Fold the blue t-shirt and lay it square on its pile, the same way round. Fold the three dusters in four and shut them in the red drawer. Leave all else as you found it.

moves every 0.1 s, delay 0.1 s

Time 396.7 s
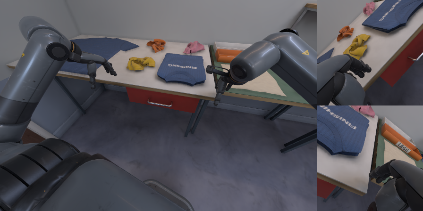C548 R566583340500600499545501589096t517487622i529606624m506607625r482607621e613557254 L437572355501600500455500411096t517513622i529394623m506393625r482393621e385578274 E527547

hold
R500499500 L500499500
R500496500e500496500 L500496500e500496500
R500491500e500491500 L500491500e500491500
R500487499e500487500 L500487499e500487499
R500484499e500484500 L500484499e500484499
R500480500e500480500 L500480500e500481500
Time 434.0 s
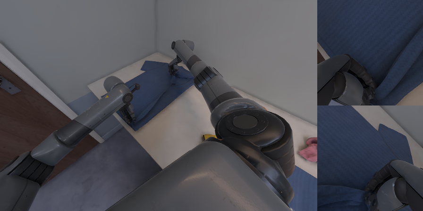C552 R529630428520597484424526559000t518548619i525560625m506557624r487552621e549571336 L465631327541577451549436441000t517451619i525440625m506443624r487448621e409588258 E469552

hold
hold
L500500500
R500500499
hold
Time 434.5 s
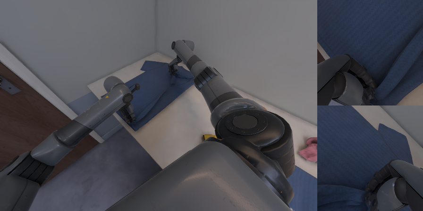C552 R530630428520597484424526559000t518548619i525560625m506557624r487552621e549571336 L465631327541577451550436441000t517451619i525440625m506443624r487448621e409588258 E469552

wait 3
R500499500t503519490i498480491m500492496r500501500 L499500500t503482490i498521491m500508496r500499500
Rt501502498i499491496m500501499r499508500 L499499500t501498499i499509496m500500499r499492500
Rt499483504i501505499m500510501r499516500 L499499500t500518504i500495499m500490500r499486500
R499500501t499475505i501510500m500513501r499512500 L499499500t499526505i501490500m500487501r499484500
Rt499474505i501511501m500512501r499509500 L499499501t499526504i501489500m500489501r499491500
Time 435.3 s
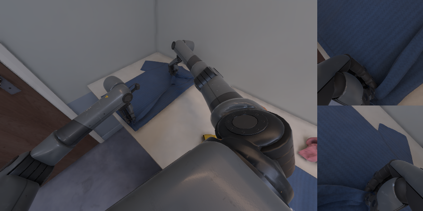C552 R530630428520597484424526559000t518545619i525560624m506560624r486560621e549571336 L465631327541577451550436441000t517454619i525439624m506440624r486440621e409587258 E469552

R499499500t499487502i501506501m500505501r500505500 L499498501t500513501i501494500r500495500
Rt500497500m500501500 Lt500503500m500499500
R500500500 L500499500
R500500501 L499499500
L499498501
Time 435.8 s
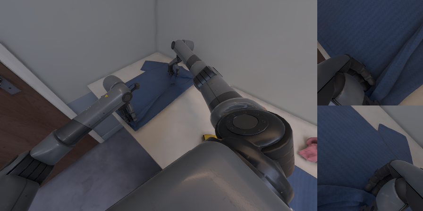C552 R529630428521597484424526559031t517523624i526570625m506570625r485570621e548570336 L465630327541577451550436441031t517477623i526430624m506430625r485430621e409587258 E469552

R499499500
R499499500 L499499500
hold
hold
R499500500 L500500500
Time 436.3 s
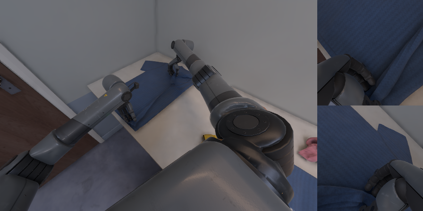C552 R529629429521597484424526559030t517523623i526570625m506570625r485570621e547570336 L464630327541577451550436441030t517476623i526430624m506430625r485430621e409587258 E469552

hold
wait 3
L501499500
L501499499
hold
hold
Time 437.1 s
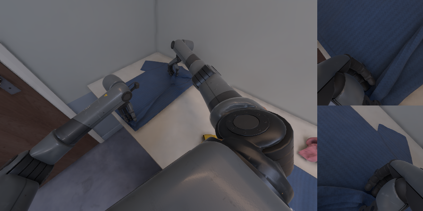C552 R529629429521597484424526559030t517523623i526570625m506570625r485570621e547569336 L465629327541577451550436441030t517476623i526430624m506430625r485430621e409587258 E469552

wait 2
R501501499502499502500 L501500498505500504500
R503501497504499505500 L503500496510499509500e493498496
R505500495505499506500 L505499494512499510500
R504499496505499506500 L505499495512500510500
R502500497504499506500 L503500496512500510500
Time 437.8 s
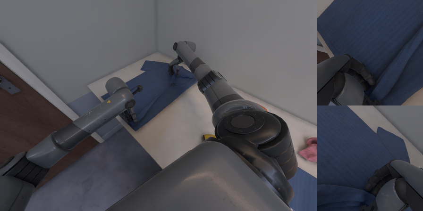C552 R529630428515598489422519559030t517523623i526570625m506570625r485570621e555575333 L465629326534586461556448435030t517476623i526430624m506430625r485430621e407586257 E469552

R501501498504499506500 L502500496512500510500
R501501498504499506500 L502500496512500510500
R502500498505500507500 L503500497512500511500
R502500498505499507500 L503500497512500511500
R501501499504499506500 L503500497512500510500
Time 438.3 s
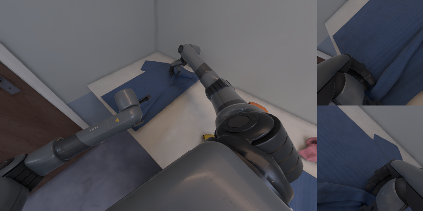C552 R530630427504600497419505559030t517523623i526570625m506570625r485570621e564581329 L466630325515597482563476426030t517476623i526430624m506430625r485430621e406586255 E469552

R501501499504499506500 L501501498512500510500
R500501499505499506500 L501501498512500510500
R501501498505499506500 L502501498512499510500
R500501499504499506500 L502501499511499509500e503497505
R497501501503499505500 L498501502507500506500
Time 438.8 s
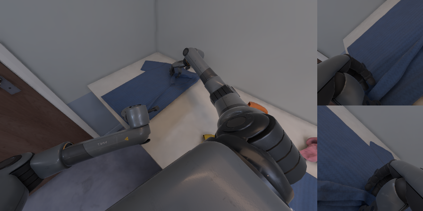C552 R530631427492600506418490557030t517523623i526570625m506570625r485570621e568585325 L467630325496600504565505424030t517476623i526430624m506430625r485430621e406586256 E469552

R491501504502499503500 L493502506503500503500
R485500508501499502500 L488502510501500501500
R480500511501499502500 L484501515
R476501513502499502500 L481501518501500500500
R474501514502499502500 L480501519e493492500
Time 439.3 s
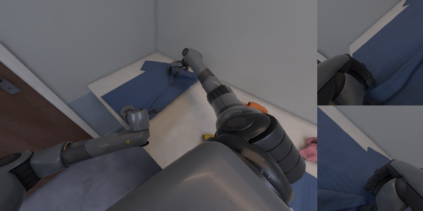C552 R524631430486599509418483555030t517523623i526570625m506570625r485570621e564585327 L462631329490599511564515425030t517476623i526430624m506430625r485430621e405584257 E469552

R474500513502499503500 L480500520501500501500e494491501
R475500512 L480500520e495493500
R480500508502500502500 L483500517e497495500
R484500505502500502500 L486500514e497495500
R489498502501501501500 L488497511499500499500
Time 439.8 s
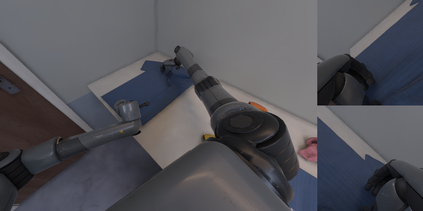C552 R510631436481597513418477553030t517523623i526570625m506570625r485570621e550579333 L451631340489599512564516425030t517476623i526430624m506430625r485430621e402580257 E469552

R491494500500503501500 L490494509497500497500
R494491498500504500500 L492490508496500496500
R495486498500504500500 L493487507496500496500
R495483499500504500500 L493483507496500496500
R495480499500504500500 L494480506496500497500
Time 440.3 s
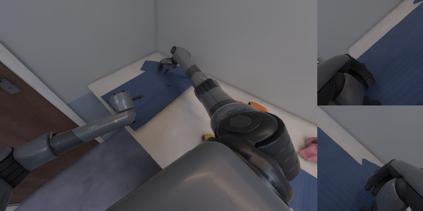C552 R506628436481597514421477557030t517523623i526570625m506570625r485570621e552582331 L446628344494600507565509424030t517476623i526430624m506430625r485430621e401577257 E469552

R496478498500504500500 L495478505496500497500
R498479498500504500500 L496479503496500497500e497488503
R499487499 L498487501497501498500
R499495500 L500494501
hold
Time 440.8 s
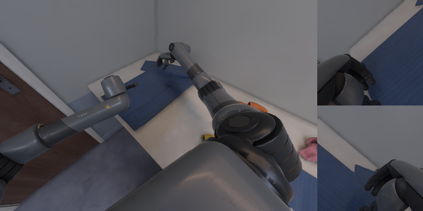C552 R504618436482597515425477562030t517523623i526570625m506570625r485570621e555583330 L444618347500600500565500424030t517476623i526430624m506430625r485430621e400572259 E469552

hold
R507495489498500498500t500498500i500502500m500503500r500502500 L508500486500498500500t500503500i500497500m500497500r500497500
R514489477496501495500t500494500i501506500m500506500r499506500 L516499472500497500500t500506500i501494500m500494500r499494500
R518487472495501494500 L519498465500497500500
R517487472495500494500 L519498465500497500500e498506495
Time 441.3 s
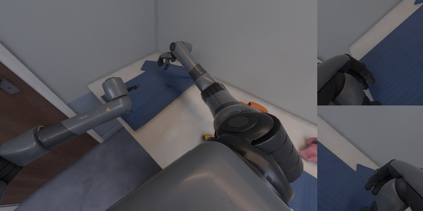C552 R507616431486598512425481563035t517521623i526573625m506573625r485573621e561585327 L448618341500600500566500425036t517479623i526427624m506427625r485427621e400574257 E469552

R516488474494500494500 L519499467500497500500e499505497
R516489474494501494500 L519499468500497500500
R516489473494501494500e523494492 L519499467499497500500e502504500
R515489475495500494500 L518498468499497501500e500495503
R510492484497500496500 L511498480e500492504
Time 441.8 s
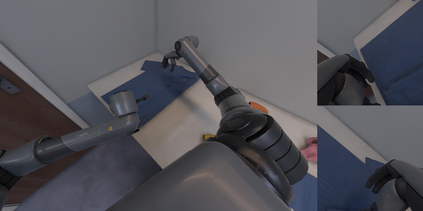C552 R517609416497600503425496566042t517518623i526576625m506576625r485576621e574585322 L458616323501600500570500429042t517482623i526424624m506424625r485424621e399577255 E469552

hold
hold
R499501501499499500500
hold
hold
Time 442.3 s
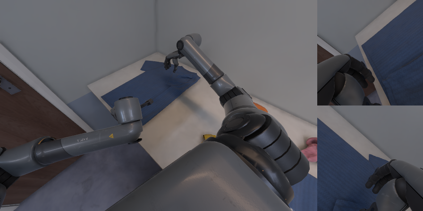C552 R519608412501600500424500565042t517518623i526576625m506576625r485576621e577584321 L461616318500600500571500430042t517482623i526424624m506424625r485424621e399575256 E469552

hold
hold
B499500497
B497500489
R500499500 L501500499 B494500476
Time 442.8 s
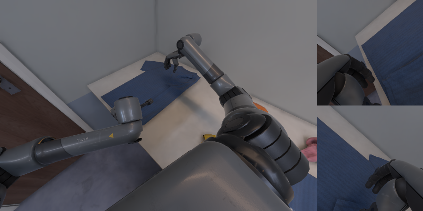C552 R519608412501600500424501565042t517518623i526576625m506576625r485576621e577584321 L461616318500600499571500430042t517482623i526424624m506424625r485424621e399575256 E469552

R502499499 B490500463
B487501452
R503499499 L502499500 B484501443
R502499499500501500500 L502499500 B482501435
B480501429
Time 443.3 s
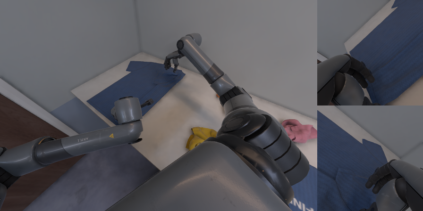C552 R520608412501600500424501565042t517518623i526576625m506576625r485576621e577583321 L461617318500600499571500430042t517482623i526424624m506424625r485424621e399576256 E469552

B479502424
R501499500 B478502422
B478502422
B478502424
R499500499 B479502427
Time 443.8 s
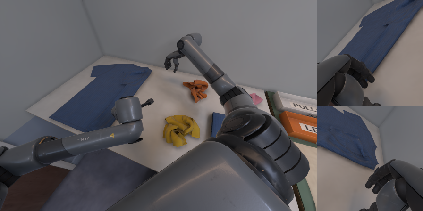C552 R520608412501600500425501566042t517518623i526576625m506576625r485576621e576583321 L461616318500600499571500430042t517482623i526424624m506424625r485424621e399576257 E469552

B481501433
B483501440
R498500500 B485501448
B488501457
R498499500 B491501469
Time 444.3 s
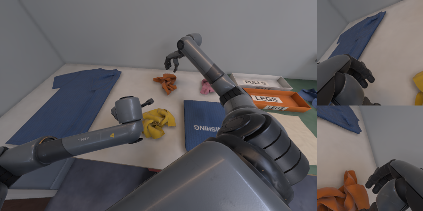C552 R520608412501600500425501566042t517518623i526576625m506576625r485576621e577584321 L461616318500600499571500430042t517482623i526424624m506424625r485424621e399576257 E469552

L498500500 B495501481
R497500500
L498501500 B500501504
B501501515
B502501527
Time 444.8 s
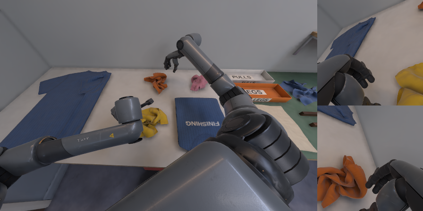C552 R519608412501600500425501566042t517518623i526576625m506576625r485576621e576584321 L461616318500600500571500430042t517482623i526424624m506424625r485424621e399576257 E469552

R498499500500499500500 L499500499 B503501538
B504501547
L498500500 B505501554
R499500500 B505501561
R499500500 B505501568
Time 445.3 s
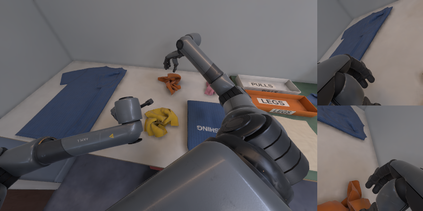C552 R519608412500600500424501565042t517518623i526576625m506576625r485576621e576583322 L461617318500600499571500430042t517482623i526424624m506424625r485424621e399576256 E469552

L499499499 B506501573
B506501577
B506501578
R499499499 B506501579
R500499499 B506501578
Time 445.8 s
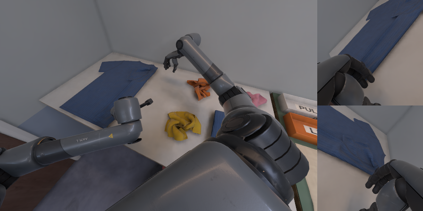C552 R518608413501600499424501565042t517518623i526576625m506576625r485576621e573583324 L461616318500600499571500430042t517482623i526424624m506424625r485424621e398576253 E469552

L500500499 B506501576
B505501572
B505501566
B504501559
B504501552
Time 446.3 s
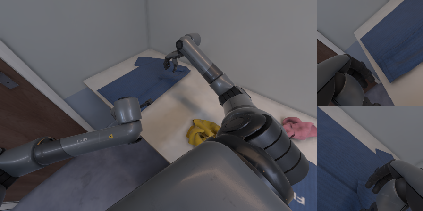C552 R518608412501600500424501565042t517518623i526576625m506576625r485576621e576583322 L461617318500600499571500430042t517482623i526424624m506424625r485424621e399576256 E469552

L501500500 B503501543
R502500500 B502501533
B501501523
R503499499 L502499500 B501501513
B503501504
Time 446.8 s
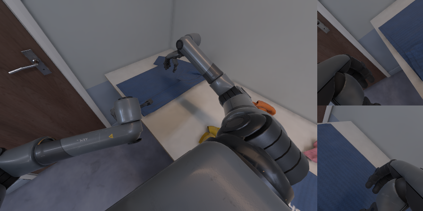C552 R519608413501600500424501565042t517518623i526576625m506576625r485576621e576583322 L461617318500600499571500430042t517482623i526424624m506424625r485424621e399576256 E469552

R501500500 B511501500
B523501499
L498502502500500499500 B535501496
R497503503 B546500490
L499501503 B554499489
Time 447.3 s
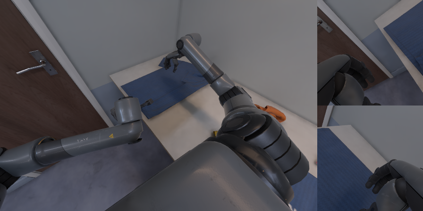C552 R519607413500600500424500565042t517517623i526576625m506576625r485576621e576584323 L461616318500600500571500430042t517482623i526424624m506424625r485424621e399576257 E469552

B560499490
B564499492
B565499494
B563498494
B559498495
